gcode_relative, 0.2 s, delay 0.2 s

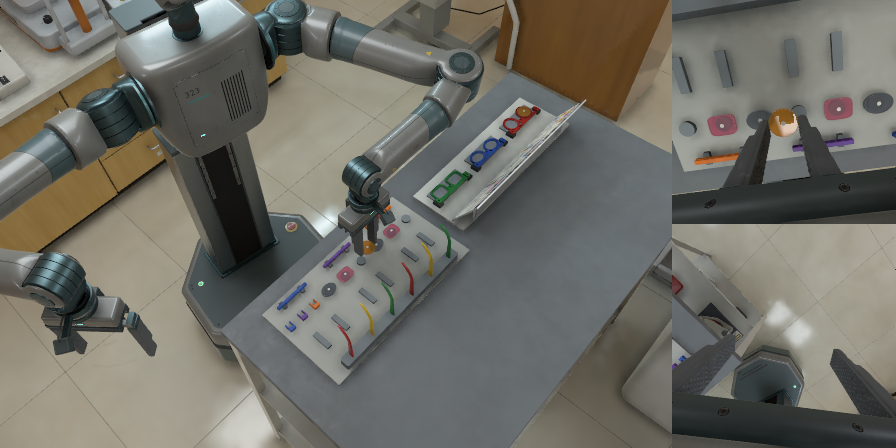R 503 -469 265, 0 1 -100, -64 -77 0, 128. L 505 126 57, 1 -1 -100, 17 -99 1, 38. Base. Camera 1179 -359 1316, -50 30 -81, 59 80 -7

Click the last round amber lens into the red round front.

T1 G91 G1 X-0.1 Y0.3 Z0.2
T2 G91 G1 X-7.6 Y46.2 Z0.1 A0.0 B0.0 C0.0 S32.9
